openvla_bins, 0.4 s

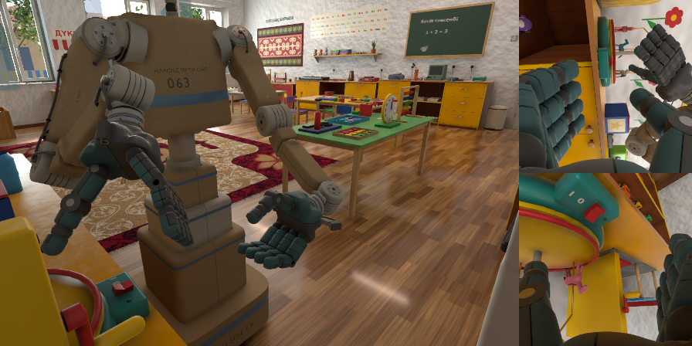R -216 91 468, 10 92 -38, 99 -10 2, 156, tips 0 -96 181, 43 93 184, 14 93 184, -14 93 184, -43 93 184. L -2 138 675, -72 26 -65, -5 -95 -31, 67, tips 0 48 180, 43 -44 184, 14 -44 184, -14 -44 184, -43 -44 184. Camera 1107, -2 -94 -34

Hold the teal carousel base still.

128 147 135 128 128 128 255 128 128 128 128 128 128 128 128 128 128 128 128 128 128 128 128 146 136 128 128 128 108 128 128 128 128 128 128 128 128 128 128 128 128 128 128 128
